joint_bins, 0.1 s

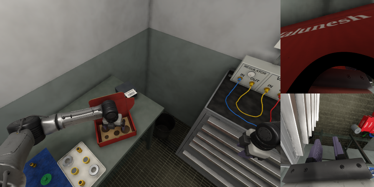R joints 79 28 -92 70 83 -80 -64, 635 -189 184, 0 0 -100, -96 -30 0, 30. L joints 18 56 -37 104 55 -84 66, 419 387 51, 0 0 -100, 56 -83 0, 94. Torso joints 442. Base. Camera 222 47 768, 52 40 -76, 61 -79 0

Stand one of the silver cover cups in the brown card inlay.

128 128 128 128 128 128 128 82 130 130 130 132 131 124 129 255 128 128 128 128
